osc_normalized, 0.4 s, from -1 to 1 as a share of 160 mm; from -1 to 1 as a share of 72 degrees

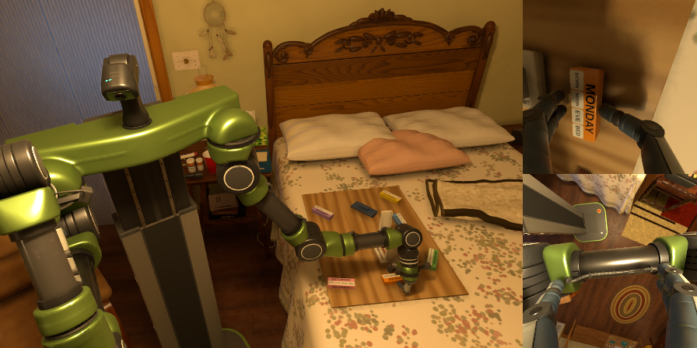R 259 -220 1409, 0 0 -100, 100 0 0, 126, tips 0 -75 146, 12 74 147, -12 74 147. L 313 713 758, -22 9 -97, 89 -38 -24, 46, tips 0 -6 137, 12 -69 147, -12 -69 147. Base. Camera 871 -117 1881, -74 39 -55, 50 86 -7

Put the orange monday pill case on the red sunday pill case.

[0.000, 0.000, 0.000, 0.000, 0.000, 0.000, -1.00, 0.000, 0.000, 0.000, 0.000, 0.000, 0.000, 0.000, 0.000, 0.000, 0.000, 0.000, 0.000, 0.000, 0.000, 0.000, 0.61, 0.000, -0.020, -0.011, 0.000, 0.120, 0.024, 0.000, 0.127, 0.023, 0.000, 0.000, 0.000]
